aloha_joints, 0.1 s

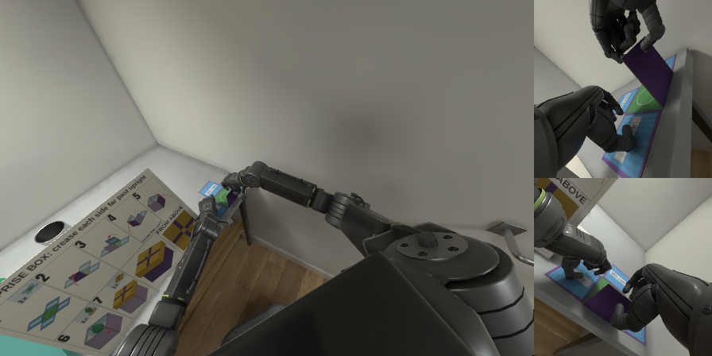R joints 36 28 -48 83 44 -45 1, 590 -95 70, 12 10 -99, 80 58 16, 11, tips 14 22 91, 14 56 91, 5 36 63, -8 34 55, -18 33 50. L joints 19 0 -37 71 -32 -33 50, 592 -10 11, 43 -7 -90, -89 16 -44, 12, tips 16 -22 88, 15 -56 91, 5 -37 62, -8 -33 56, -18 -33 50. Torso joints 779. Base. Head -26 49. Camera 123 -34 667, 59 -29 -75, -44 -90 0
[0.331, -0.004, -0.650, 1.235, -0.560, -0.584, 0.869, 0.15, 0.016, -0.022, 0.088, 0.015, -0.056, 0.091, 0.005, -0.037, 0.062, -0.008, -0.033, 0.056, -0.018, -0.033, 0.050, 0.631, 0.497, -0.844, 1.456, 0.770, -0.788, 0.015, 0.14, 0.014, 0.022, 0.091, 0.014, 0.056, 0.091, 0.005, 0.036, 0.063, -0.008, 0.034, 0.055, -0.018, 0.033, 0.050, 0.779, 0.000, 0.000, 0.000, -0.451, 0.849]

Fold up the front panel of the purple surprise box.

[0.320, -0.014, -0.640, 1.219, -0.603, -0.565, 0.898, 0.24, 0.018, -0.014, 0.089, 0.014, -0.058, 0.091, 0.005, -0.037, 0.062, -0.008, -0.033, 0.055, -0.017, -0.033, 0.050, 0.625, 0.497, -0.840, 1.461, 0.756, -0.784, 0.028, 0.13, 0.014, 0.023, 0.091, 0.015, 0.054, 0.091, 0.005, 0.036, 0.063, -0.008, 0.034, 0.055, -0.018, 0.033, 0.051, 0.778, 0.000, 0.000, 0.000, -0.449, 0.848]
